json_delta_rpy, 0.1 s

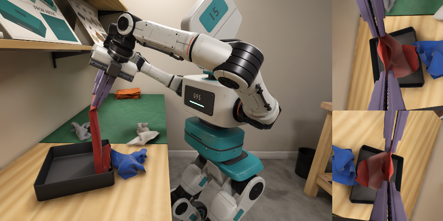R 541 -99 295, 43 32 -84, 90 -11 41, 3. L 554 0 280, 37 -32 -87, -90 11 -42, 3. Base. Camera 631 612 443, -45 -84 -31, -88 47 2

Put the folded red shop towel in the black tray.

{"right": {"position": {"x": 13.3, "y": -1.9, "z": -4.3}, "rotation": {"roll": -0.4, "pitch": -2.4, "yaw": 0.0}, "grip": 0.02}, "left": {"position": {"x": 12.3, "y": -1.6, "z": -4.1}, "rotation": {"roll": -0.4, "pitch": -2.4, "yaw": 0.0}, "grip": 0.04}}
